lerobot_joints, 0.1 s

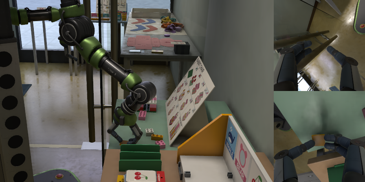R joints 63 6 56 -8 -102 -10, 204 -492 787, 0 0 -100, 63 -78 0, 21, tips 0 -19 128, 12 19 130, -12 19 130. L joints -12 -28 119 0 -99 0, 336 166 966, 52 -11 -85, -83 18 -53, 41, tips 0 29 145, 12 -28 147, -12 -28 147. Torso joints 829. Base. Camera -383 -1380 1436, 54 75 -37, 82 -58 2
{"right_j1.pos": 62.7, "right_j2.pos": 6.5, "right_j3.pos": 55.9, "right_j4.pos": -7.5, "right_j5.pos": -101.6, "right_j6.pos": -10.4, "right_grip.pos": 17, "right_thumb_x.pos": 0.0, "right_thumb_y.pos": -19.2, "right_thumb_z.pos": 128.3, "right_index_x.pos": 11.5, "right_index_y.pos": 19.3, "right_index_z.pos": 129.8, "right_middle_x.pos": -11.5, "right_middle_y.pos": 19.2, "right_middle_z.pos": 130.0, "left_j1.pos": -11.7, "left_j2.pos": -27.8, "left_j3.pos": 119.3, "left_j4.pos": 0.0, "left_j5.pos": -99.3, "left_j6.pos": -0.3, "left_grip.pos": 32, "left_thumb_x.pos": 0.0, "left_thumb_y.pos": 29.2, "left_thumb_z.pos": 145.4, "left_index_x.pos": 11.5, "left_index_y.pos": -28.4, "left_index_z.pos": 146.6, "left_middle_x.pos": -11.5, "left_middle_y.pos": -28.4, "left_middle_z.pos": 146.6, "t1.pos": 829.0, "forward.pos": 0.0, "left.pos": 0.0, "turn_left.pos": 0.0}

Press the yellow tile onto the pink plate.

{"right_j1.pos": 55.8, "right_j2.pos": 2.4, "right_j3.pos": 64.5, "right_j4.pos": 3.6, "right_j5.pos": -106.7, "right_j6.pos": 5.2, "right_grip.pos": 5, "right_thumb_x.pos": 0.0, "right_thumb_y.pos": -16.8, "right_thumb_z.pos": 127.2, "right_index_x.pos": 11.5, "right_index_y.pos": 17.4, "right_index_z.pos": 128.9, "right_middle_x.pos": -11.5, "right_middle_y.pos": 16.8, "right_middle_z.pos": 129.1, "left_j1.pos": -11.7, "left_j2.pos": -27.8, "left_j3.pos": 119.3, "left_j4.pos": 0.0, "left_j5.pos": -99.3, "left_j6.pos": -0.3, "left_grip.pos": 32, "left_thumb_x.pos": 0.0, "left_thumb_y.pos": 29.5, "left_thumb_z.pos": 145.6, "left_index_x.pos": 11.5, "left_index_y.pos": -28.9, "left_index_z.pos": 146.2, "left_middle_x.pos": -11.5, "left_middle_y.pos": -28.9, "left_middle_z.pos": 146.2, "t1.pos": 829.0, "forward.pos": 0.1, "left.pos": 0.0, "turn_left.pos": 0.0}
